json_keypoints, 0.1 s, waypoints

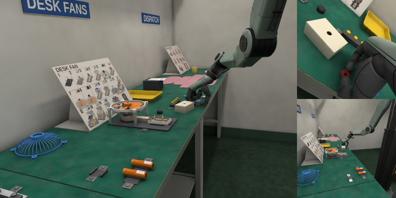R 403 -426 801, 0 0 -100, 100 1 0, 7, tips 22 37 129, 24 72 131, 8 53 79, -13 50 71. Base. Camera 180 750 1156, 38 -89 -25, -92 -38 -6
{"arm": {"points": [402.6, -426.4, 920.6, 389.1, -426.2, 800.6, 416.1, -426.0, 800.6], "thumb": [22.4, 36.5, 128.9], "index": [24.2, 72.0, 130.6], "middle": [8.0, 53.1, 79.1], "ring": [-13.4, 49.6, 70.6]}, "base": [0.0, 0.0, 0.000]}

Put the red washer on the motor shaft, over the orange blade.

{"arm": {"points": [411.9, -422.8, 948.6, 402.0, -422.7, 828.6, 422.0, -422.6, 828.6], "thumb": [22.3, 40.1, 127.6], "index": [25.2, 68.0, 128.6], "middle": [8.0, 53.6, 78.0], "ring": [-13.4, 50.1, 69.5]}, "base": [0.0, 0.0, 0.001]}
